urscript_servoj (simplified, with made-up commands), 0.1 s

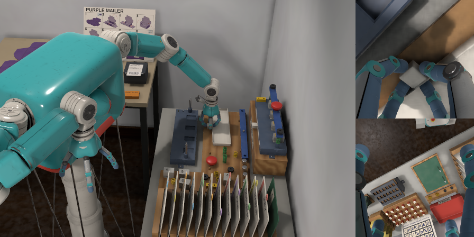R joints 85 77 -50 137 -62 98 -137, 282 -248 501, 0 0 -100, 78 63 0, 126, tips 0 -73 123, 72 0 123, 0 72 123, -72 0 123. L joints 12 66 -50 56 90 -46 -82, 282 646 14, 1 0 -100, -43 91 0, 21, tips 0 17 123, 20 0 123, 0 -18 124, -18 0 123. Torso joints 654. Base. Camera 896 -935 1388, -35 70 -62, 89 45 1
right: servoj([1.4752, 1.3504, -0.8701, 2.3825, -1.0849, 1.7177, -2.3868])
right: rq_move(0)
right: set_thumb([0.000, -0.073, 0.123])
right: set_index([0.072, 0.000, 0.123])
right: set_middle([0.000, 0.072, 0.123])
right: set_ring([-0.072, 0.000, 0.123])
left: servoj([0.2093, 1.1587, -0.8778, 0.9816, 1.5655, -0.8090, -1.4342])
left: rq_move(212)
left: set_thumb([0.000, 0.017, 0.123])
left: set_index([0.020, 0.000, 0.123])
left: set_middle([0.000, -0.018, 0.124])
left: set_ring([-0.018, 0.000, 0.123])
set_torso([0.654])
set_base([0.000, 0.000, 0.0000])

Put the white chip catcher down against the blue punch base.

right: servoj([1.4766, 1.3487, -0.8704, 2.3819, -1.0845, 1.7183, -2.3853])
left: servoj([0.2097, 1.1543, -0.8791, 0.9753, 1.5672, -0.8125, -1.4388])
left: rq_move(248)
left: set_thumb([0.000, 0.000, 0.113])
left: set_index([-0.007, 0.000, 0.108])
left: set_middle([0.000, 0.008, 0.108])
left: set_ring([0.008, 0.000, 0.107])
set_base([0.000, 0.000, 0.0001])
